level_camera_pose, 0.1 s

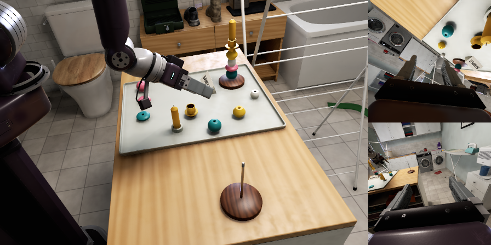R -574 383 82, 100 7 1, 1 -2 -100, 94. L 1 394 584, 76 63 17, -46 33 82, 64. Base. Camera 565, -7 65 76, 99 10 0
R357596270600507501501498400094 L500599396576563517454533582064 B500500500

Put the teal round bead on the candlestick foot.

L502602398563575520437534570064
